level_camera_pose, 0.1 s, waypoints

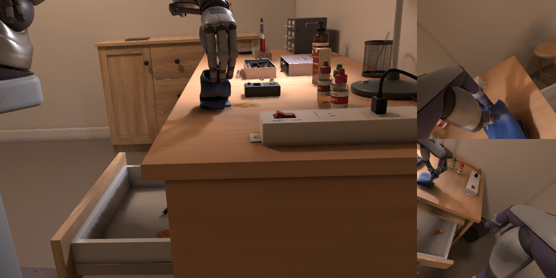R -337 -18 571, 0 100 0, 93 0 -36, 106, tips 16 -12 136, 28 115 137, 6 116 138, -18 116 134. L 10 116 750, 3 97 -23, -13 23 96, 0, tips 17 -42 138, 23 -59 139, 5 -58 139, -12 -53 134. Camera 942, -2 32 95, 100 5 0
R416495393500600500593500464106t500500500i500500500m500500500r500500500 L502529438503597477487523596000t500500500i500500500m500500500r500500500

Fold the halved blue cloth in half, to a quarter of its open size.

R416496393 L503530431502598483486518598000t504464483i498525489m500512494r499499500
